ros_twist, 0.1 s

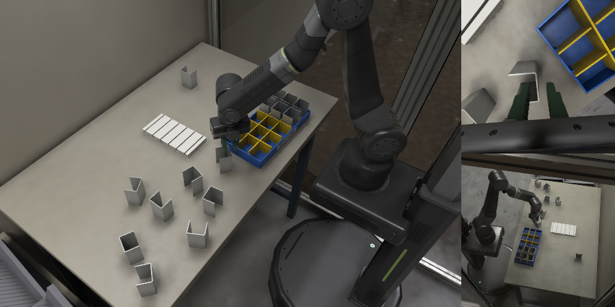R 430 191 91, 0 0 -100, -63 -78 0, 24. Base. Camera -22 839 960, 38 -54 -75, -82 -57 0

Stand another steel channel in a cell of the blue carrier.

twist: {linear: {x: -0.002, y: -0.001, z: -0.109}, angular: {x: 0.00, y: 0.00, z: 0.00}}
gripper: {position: 0.024}
cmd_vel: {linear: {x: 0.000, y: 0.000}, angular: {z: 0.00}}
